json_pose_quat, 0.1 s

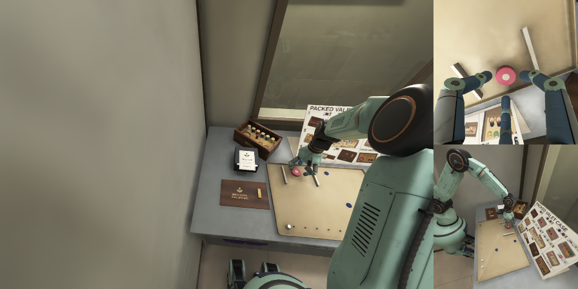R 472 -157 52, 0 1 -100, 82 57 0, 56, tips 0 -36 146, 31 18 147, -31 18 147. Base. Camera 51 217 665, 66 6 -75, 9 -100 0
{"arm": {"position": [0.472, -0.157, 0.052], "rotation": [0.002, -0.462, -0.887, -0.003], "gripper": 0.056, "thumb": [0.000, -0.036, 0.146], "index": [0.031, 0.018, 0.147], "middle": [-0.031, 0.018, 0.147]}, "base": [0.000, 0.000, 0.000]}

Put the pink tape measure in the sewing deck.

{"arm": {"position": [0.472, -0.156, 0.042], "rotation": [0.003, -0.462, -0.887, -0.003], "gripper": 0.055}}
